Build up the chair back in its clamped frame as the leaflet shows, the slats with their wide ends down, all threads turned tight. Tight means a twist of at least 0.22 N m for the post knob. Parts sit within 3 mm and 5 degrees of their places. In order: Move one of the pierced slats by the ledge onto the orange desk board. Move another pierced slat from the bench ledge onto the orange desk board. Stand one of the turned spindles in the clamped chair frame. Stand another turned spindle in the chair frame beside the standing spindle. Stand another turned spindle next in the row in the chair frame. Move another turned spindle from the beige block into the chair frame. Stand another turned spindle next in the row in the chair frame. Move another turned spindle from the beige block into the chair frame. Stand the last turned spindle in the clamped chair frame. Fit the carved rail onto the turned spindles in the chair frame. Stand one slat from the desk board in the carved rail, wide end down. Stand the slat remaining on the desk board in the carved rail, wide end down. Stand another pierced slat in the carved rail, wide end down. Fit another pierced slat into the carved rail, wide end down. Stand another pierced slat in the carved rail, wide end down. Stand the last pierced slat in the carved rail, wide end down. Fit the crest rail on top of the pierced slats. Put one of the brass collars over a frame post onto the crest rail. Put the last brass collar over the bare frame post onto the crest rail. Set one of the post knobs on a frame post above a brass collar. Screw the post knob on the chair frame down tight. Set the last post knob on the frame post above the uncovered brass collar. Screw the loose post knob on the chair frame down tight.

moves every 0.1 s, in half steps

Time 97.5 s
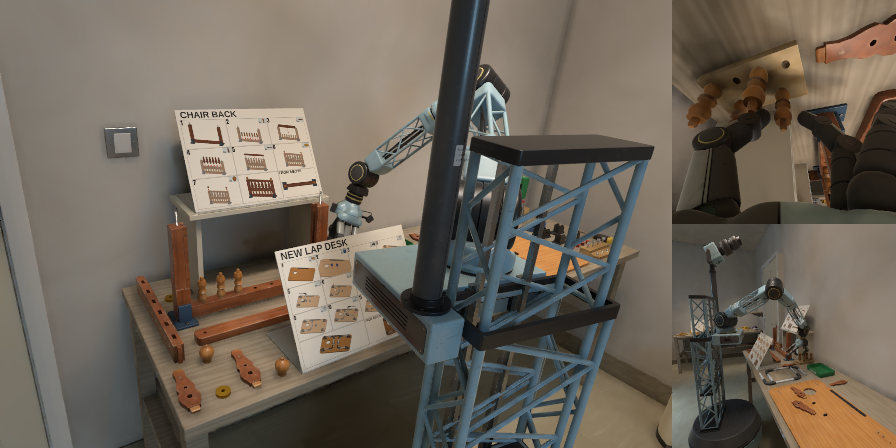C520 R503663617468594486530496405036t500469676i530623659m500529678r470624657e601521583

Rt500510500m500490500
Rt500501500m500497499
Rt500505498i500501499m500492497r500496503
Rt500501500i500503497m500498499r500500501
Rt500506499i500501499m500492498r500498502
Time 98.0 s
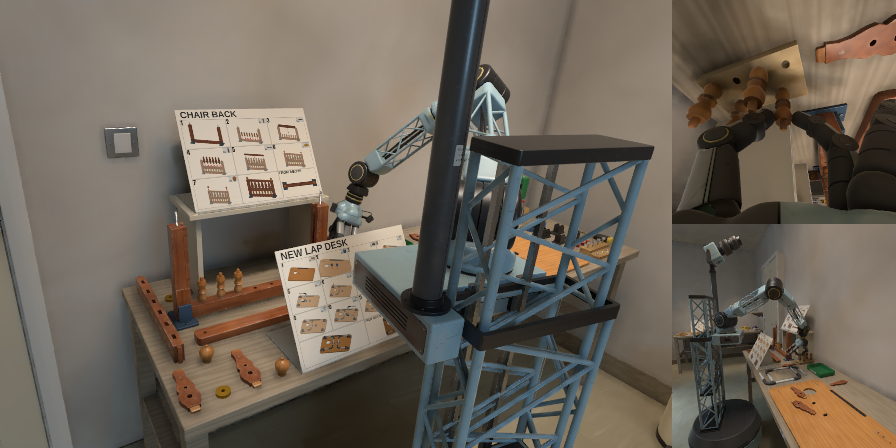C520 R503663617468594486530496405021t500476675i530621660m500520677r470622658e601521583

Rt500509498i500498502m500486496r500495504
Rt500511496i500494505m500483494r500492506
Ri500492506r500492506
R501488498t500511496i500491506r500492506
R504468495i500493505r500492505e499472485
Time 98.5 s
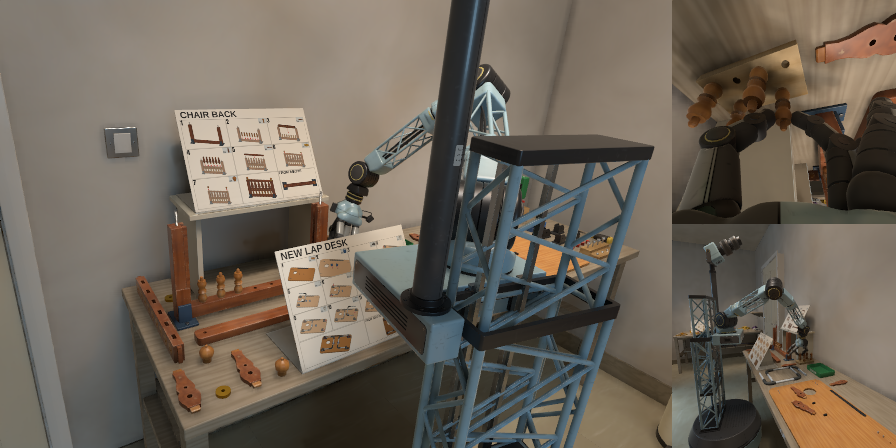C520 R503663617468594486530496405018t500477675i530613667m500518677r470614665e601520583

R510450484499506497500i500492505r500492505e501450473
R519442466498516495500i500492505r500492505
R522438446496522494500i500494504r500492505
R513434428496526492500i500495503r500492504
R502432418496526492500r500492504
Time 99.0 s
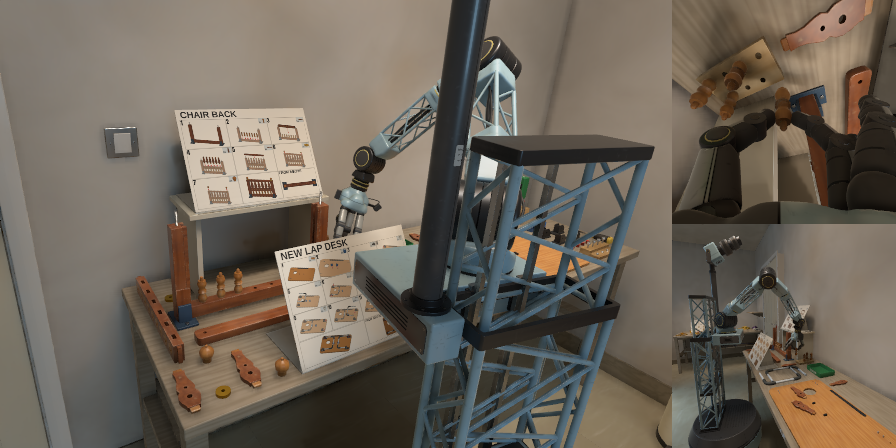C520 R507647606470595489515493401018t500477675i530603673m500518677r470602672e600500571

R494434413496526492500i500499500r500493504
R491438414495526492500i500499500r500495503
R487440412495526492500
R482442410496524494500i500497501
R475442410498524495500i500496502m500484494
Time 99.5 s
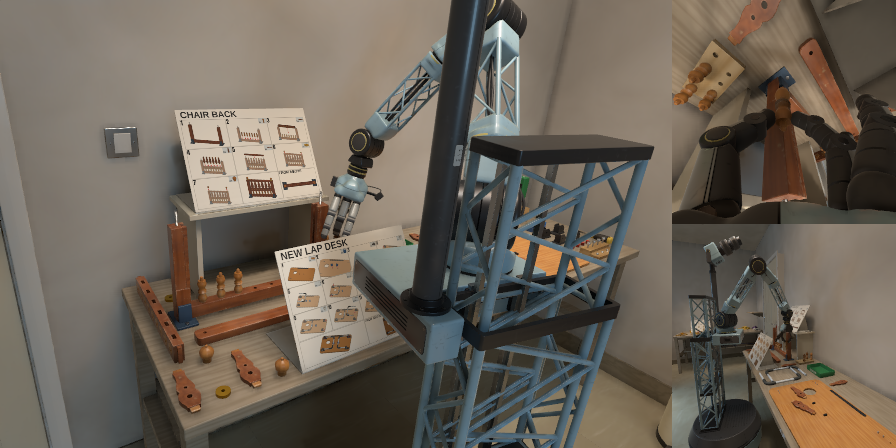C520 R504629583474596494489491401018t500477675i530600674m500518677r470595676e590476548

R468448414499522496500
R452454416499518497500i500496502
R436464425497514501500
R422478440499508504500
R409494456502500505500
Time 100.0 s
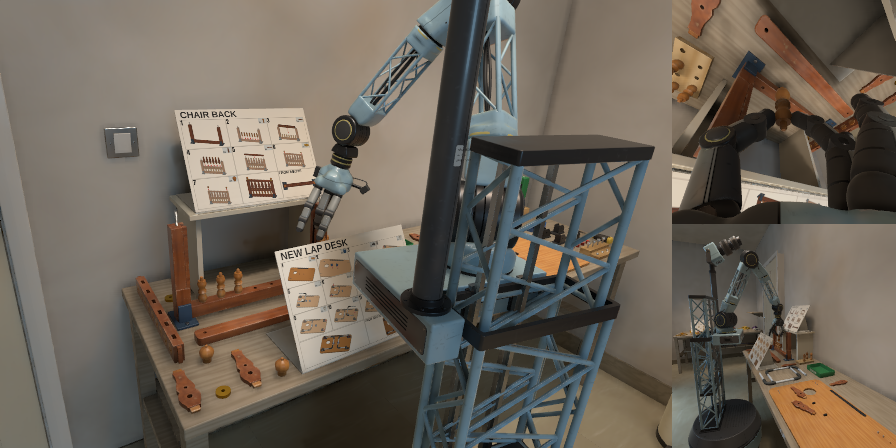C520 R489618562474597498473491404018t500477675i530596676m500518677r470595676e577464530

R400512470504496508500e451520535
R401528481503494510500e454538562
R407542487504494508500e444546567
R412556491504496506500e431550562
R419568494504498506500e420552556
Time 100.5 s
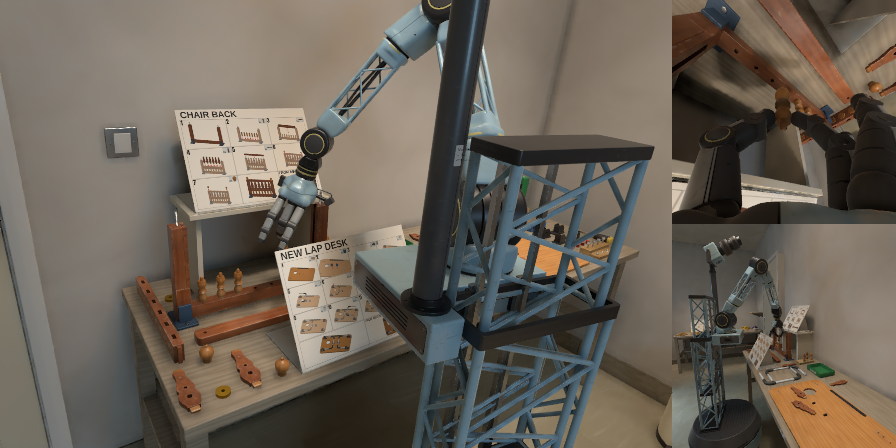C520 R463627556469595500477493403018t500477675i530595676m500518677r470595676e560473543

R432574499504498506500e418550545
R444572501e421546531
R455564501503500503500e424538515
R461556503505500504500e426528499
R471546502e432520488
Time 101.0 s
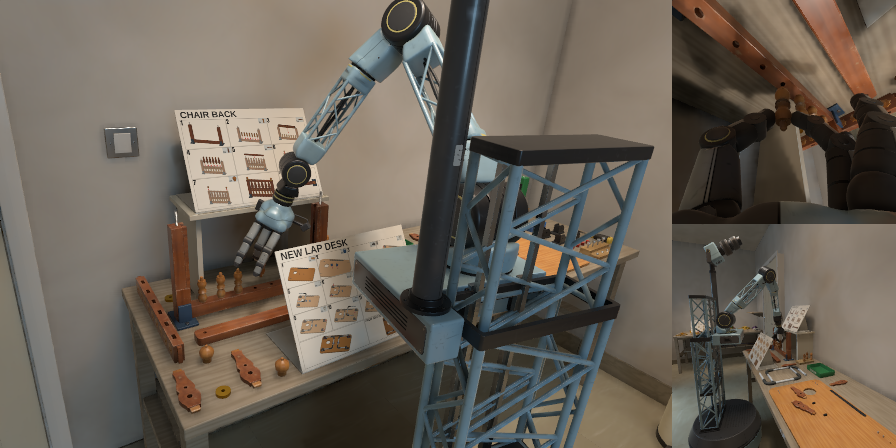C520 R448645555466594502478494403018t500477675i530595676m500518677r470595676e539485551

R480536503e444512484
R489524502e462508488
R497512501
hold
hold
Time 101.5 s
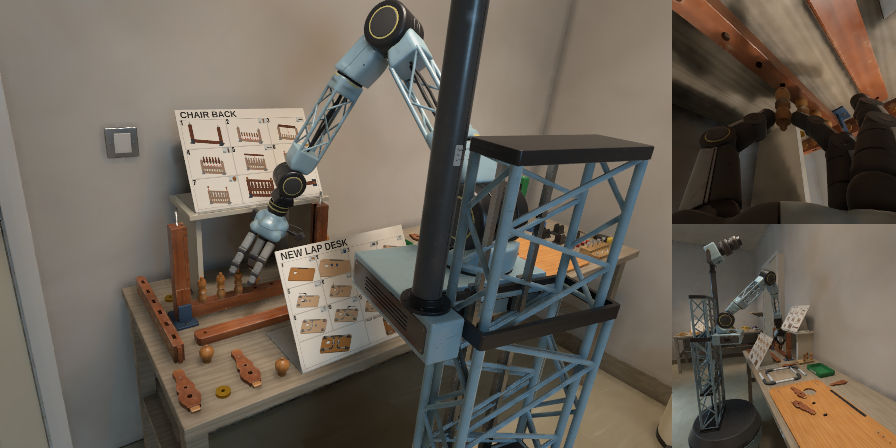C520 R445651555466594503479495402018t500477675i530595676m500518677r470595676e531488549

hold
R499502502
R500504500
R500506500
R500506500
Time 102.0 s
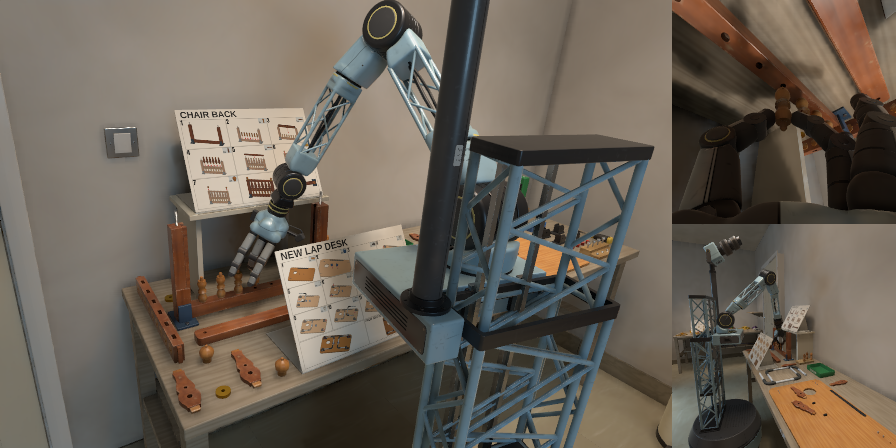C520 R445652556466594503478495402018t500477675i530595676m500518677r470595676e530488549

R498508499
R498510499
R500510500
R502510501
R500512500
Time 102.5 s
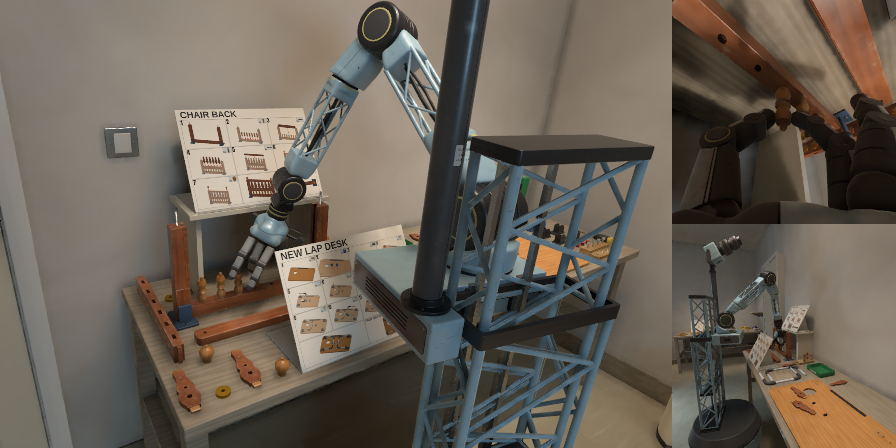C520 R445655555466594503479495402018t500477675i530595676m500518677r470595676e527489548

R500512500
R500512500
R500510500
R500508500
R500500500
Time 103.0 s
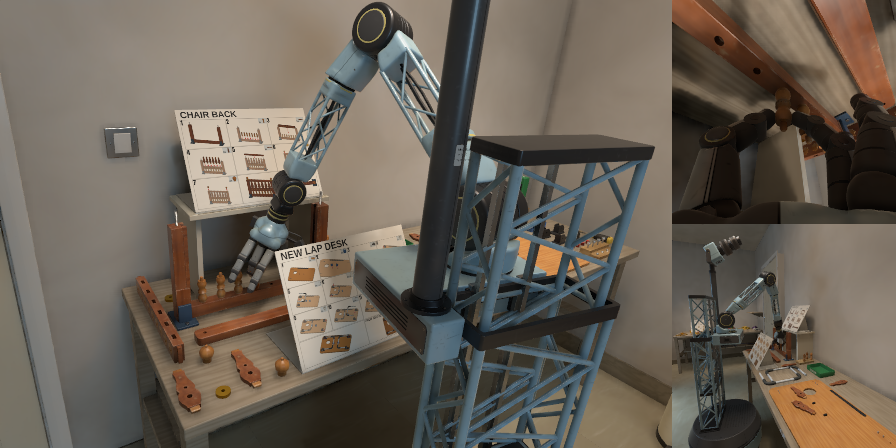C520 R445657555466594503479495402018t500477675i530595676m500519677r470595676e524489547

hold
hold
hold
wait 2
R502500501t500505498m500492497
Rt500501500m500499500
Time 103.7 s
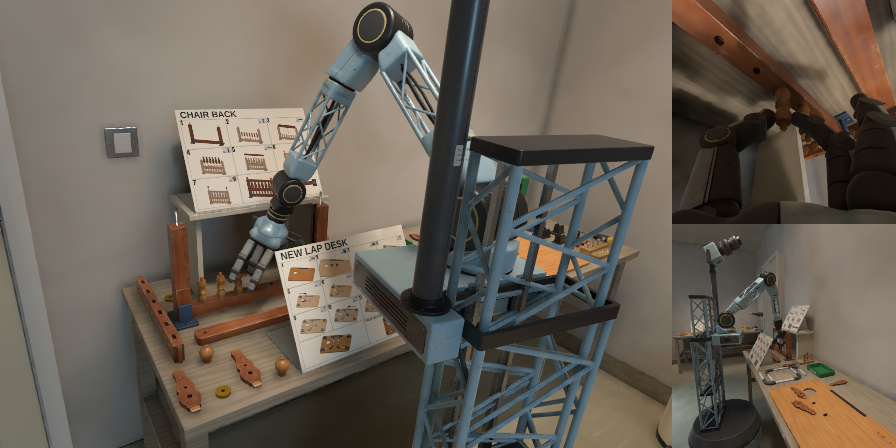C520 R445657555466594503479495402018t500477675i530595676m500519677r470595676e524489547

Rt500499500m500501500
hold
Rt500499500m500501500
R499498502t500499500
R500478500t500495500i500502499m500505500r500502499
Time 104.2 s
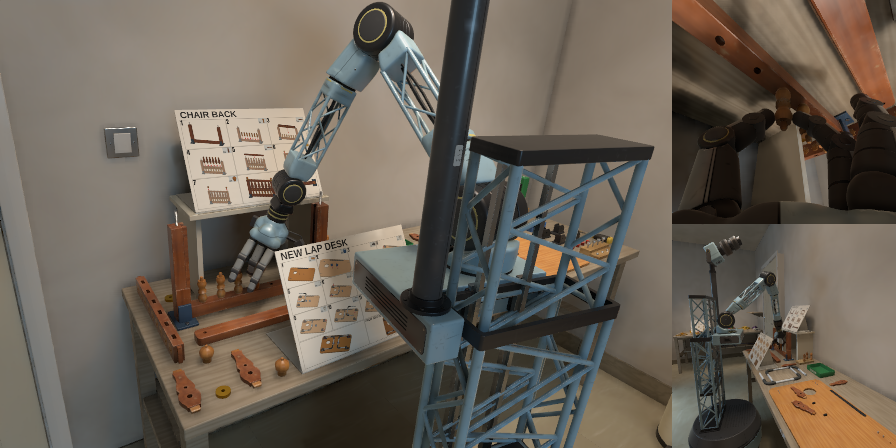C520 R444656556466594503478495402023t500475675i530595676m500521678r470595676e525489547

R504454501t500492500i500515492m500508500r500515492
R518436502t500494500i500518489r500517491e571472511
R534428506501500498500i500518489r500516490e579462499
R550422508499500497500i500515489r500515489e590454488
R562418510497500497500i500512491r500513490e596450477
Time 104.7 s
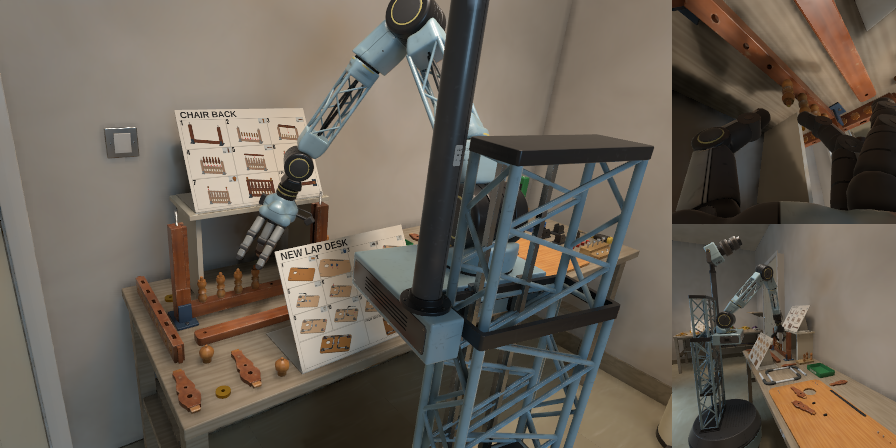C520 R453637557467594504478496403037t500469675i530618663m500529678r470617663e543480547

R571418511498500495500i500508493r500510492e591448465
R574422512498500493500i500505496e584448452
R581430512499498491500r500502498e573448439
R586438514500498489500e560450428
R594450515502496488500e549456429
